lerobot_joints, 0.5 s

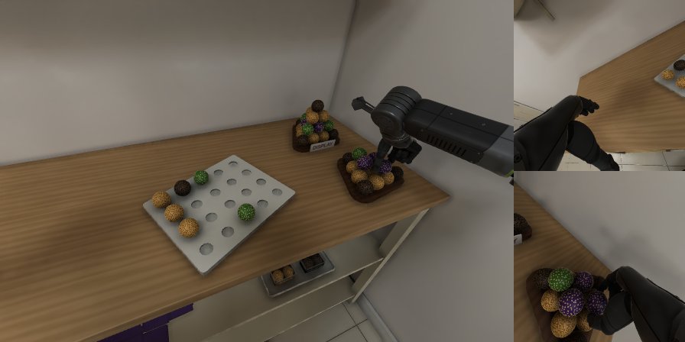R joints 112 66 -102 89 59 -96 95, 521 -511 79, 0 0 -100, 26 -96 0, 25, tips 15 18 124, 15 72 125, 6 45 63, -10 43 56, -22 42 51. L joints 149 68 -92 136 100 -111 91, 317 281 243, 0 0 -100, -88 -48 0, 96, tips 15 12 123, 21 -106 124, 4 -106 125, -13 -107 122, -28 -104 102. Torso joints 215. Base. Head -15 33. Camera 138 -23 452, 74 -21 -63, -25 -97 3
{"right_j1.pos": 111.8, "right_j2.pos": 65.6, "right_j3.pos": -102.3, "right_j4.pos": 89.4, "right_j5.pos": 59.1, "right_j6.pos": -96.0, "right_j7.pos": 95.3, "right_grip.pos": 26, "right_thumb_x.pos": 15.0, "right_thumb_y.pos": 18.0, "right_thumb_z.pos": 124.3, "right_index_x.pos": 15.4, "right_index_y.pos": 71.6, "right_index_z.pos": 125.2, "right_middle_x.pos": 6.2, "right_middle_y.pos": 44.8, "right_middle_z.pos": 62.5, "right_ring_x.pos": -10.4, "right_ring_y.pos": 42.5, "right_ring_z.pos": 55.6, "right_little_x.pos": -22.0, "right_little_y.pos": 42.0, "right_little_z.pos": 51.1, "left_j1.pos": 148.9, "left_j2.pos": 68.0, "left_j3.pos": -92.0, "left_j4.pos": 136.4, "left_j5.pos": 99.5, "left_j6.pos": -110.9, "left_j7.pos": 91.2, "left_grip.pos": 100, "left_thumb_x.pos": 15.1, "left_thumb_y.pos": 12.0, "left_thumb_z.pos": 123.1, "left_index_x.pos": 21.1, "left_index_y.pos": -105.7, "left_index_z.pos": 124.2, "left_middle_x.pos": 4.0, "left_middle_y.pos": -106.2, "left_middle_z.pos": 125.3, "left_ring_x.pos": -12.5, "left_ring_y.pos": -106.9, "left_ring_z.pos": 121.5, "left_little_x.pos": -28.1, "left_little_y.pos": -104.4, "left_little_z.pos": 102.2, "t1.pos": 214.8, "forward.pos": 0.0, "left.pos": 0.0, "turn_left.pos": 0.0, "pan.pos": -14.6, "tilt.pos": 32.7}

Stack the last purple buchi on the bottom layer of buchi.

{"right_j1.pos": 110.9, "right_j2.pos": 65.0, "right_j3.pos": -102.4, "right_j4.pos": 88.5, "right_j5.pos": 58.9, "right_j6.pos": -95.2, "right_j7.pos": 95.6, "right_grip.pos": 31, "right_thumb_x.pos": 14.8, "right_thumb_y.pos": 14.7, "right_thumb_z.pos": 124.5, "right_index_x.pos": 15.1, "right_index_y.pos": 74.6, "right_index_z.pos": 125.5, "right_middle_x.pos": 6.1, "right_middle_y.pos": 44.9, "right_middle_z.pos": 63.2, "right_ring_x.pos": -10.1, "right_ring_y.pos": 42.5, "right_ring_z.pos": 55.6, "right_little_x.pos": -21.4, "right_little_y.pos": 41.5, "right_little_z.pos": 51.7, "left_j1.pos": 148.9, "left_j2.pos": 68.0, "left_j3.pos": -92.0, "left_j4.pos": 136.4, "left_j5.pos": 99.5, "left_j6.pos": -110.9, "left_j7.pos": 91.2, "left_grip.pos": 100, "left_thumb_x.pos": 15.1, "left_thumb_y.pos": 12.0, "left_thumb_z.pos": 123.1, "left_index_x.pos": 21.1, "left_index_y.pos": -105.7, "left_index_z.pos": 124.2, "left_middle_x.pos": 4.0, "left_middle_y.pos": -106.2, "left_middle_z.pos": 125.3, "left_ring_x.pos": -12.5, "left_ring_y.pos": -106.9, "left_ring_z.pos": 121.5, "left_little_x.pos": -28.1, "left_little_y.pos": -104.4, "left_little_z.pos": 102.2, "t1.pos": 214.8, "forward.pos": 0.0, "left.pos": -0.1, "turn_left.pos": 0.0, "pan.pos": -14.7, "tilt.pos": 32.7}
